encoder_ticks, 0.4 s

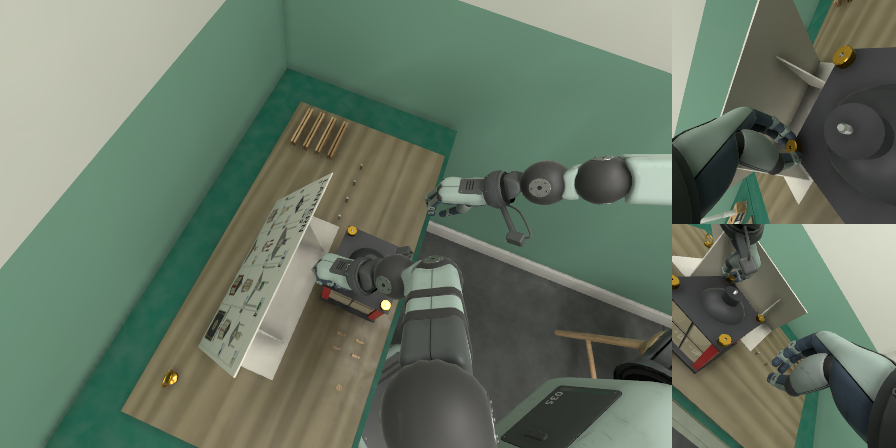R joints 150 28 31 118 15 -6 -42, 494 -100 272, 6 5 -100, 77 64 8, 8, tips 12 29 104, 19 50 105, 5 50 105, -8 34 55. L joints 136 2 40 111 62 -4 26, 498 152 195, -9 16 -98, -90 -44 1, 15, tips 13 -25 105, 20 -52 106, 5 -51 105, -8 -36 47. Torso joints 726. Base. Camera 388 274 880, 28 -27 -92, -53 -85 8
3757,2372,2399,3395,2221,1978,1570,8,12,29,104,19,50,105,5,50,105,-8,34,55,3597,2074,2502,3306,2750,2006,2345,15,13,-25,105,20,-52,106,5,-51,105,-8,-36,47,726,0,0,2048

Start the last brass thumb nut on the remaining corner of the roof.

3753,2387,2394,3392,2197,1950,1516,24,12,19,104,19,59,105,5,60,105,-8,34,55,3595,2074,2502,3305,2749,2005,2344,0,14,-40,100,19,-44,104,5,-44,103,-8,-36,47,726,0,0,2048
